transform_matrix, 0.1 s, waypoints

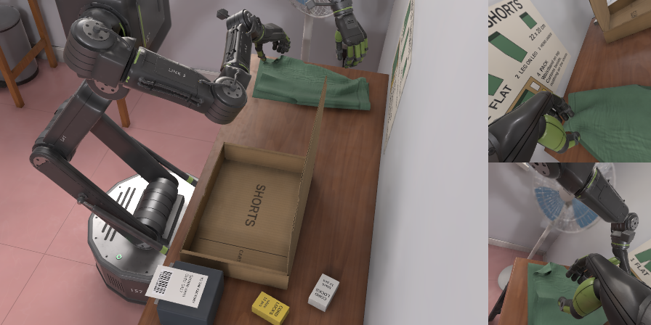R 364 258 113, 10 18 -98, 54 82 21, 40, tips 15 20 124, 21 74 125, 4 75 125, -12 75 122, -28 77 109. L 593 294 93, 3 -4 -100, -60 80 -5, 30, tips 15 -25 125, 21 -69 125, 4 -70 125, -12 -70 121, -27 -72 109. Base. Camera 552 -1055 1041, -14 67 -73, 98 20 0
right matrix: -0.838 0.536 0.103 0.364 0.546 0.819 0.177 0.258 0.010 0.205 -0.979 0.113; gripper: 0.040; thumb: 0.015 0.020 0.124; index: 0.021 0.074 0.125; middle: 0.004 0.075 0.125; ring: -0.012 0.075 0.122; little: -0.028 0.077 0.109
left matrix: -0.798 -0.602 0.025 0.593 -0.603 0.797 -0.039 0.294 0.004 -0.047 -0.999 0.093; gripper: 0.030; thumb: 0.015 -0.025 0.125; index: 0.021 -0.069 0.125; middle: 0.004 -0.070 0.125; ring: -0.012 -0.070 0.121; little: -0.027 -0.072 0.109
base: 0.000 0.000 0.000

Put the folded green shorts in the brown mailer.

right matrix: -0.795 0.603 0.072 0.374 0.605 0.777 0.176 0.236 0.050 0.184 -0.982 0.112; gripper: 0.047; thumb: 0.015 0.017 0.124; index: 0.021 0.078 0.125; middle: 0.004 0.079 0.125; ring: -0.012 0.078 0.122; little: -0.028 0.081 0.109
left matrix: -0.757 -0.654 0.007 0.589 -0.653 0.755 -0.063 0.304 0.036 -0.052 -0.998 0.093; gripper: 0.039; thumb: 0.015 -0.020 0.125; index: 0.021 -0.074 0.125; middle: 0.004 -0.074 0.125; ring: -0.012 -0.075 0.122; little: -0.027 -0.077 0.109
